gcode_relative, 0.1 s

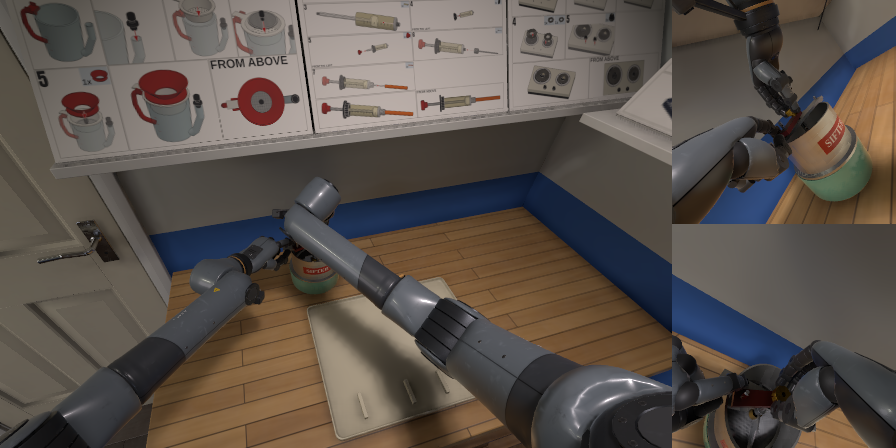R 743 -175 172, 0 2 -100, 96 -29 -1, 16, tips 17 31 123, 25 64 124, 6 63 124, -13 41 57. L 722 -72 119, 32 -34 -89, -61 64 -46, 0, tips 35 -77 94, 30 -110 120, 6 -40 65, -13 -37 60. Base. Camera 146 -27 742, 71 -25 -66, -33 -94 0

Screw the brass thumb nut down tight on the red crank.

T1 G91 G1 X-0.1 Y0.4 Z0.3 A0.0 B0.2 C-10.9 S1.5
T1 M100 (thumb) -1.0 -7.1 1.0
T1 M100 (index) 0.0 3.9 0.0
T1 M100 (middle) 0.0 2.9 1.0
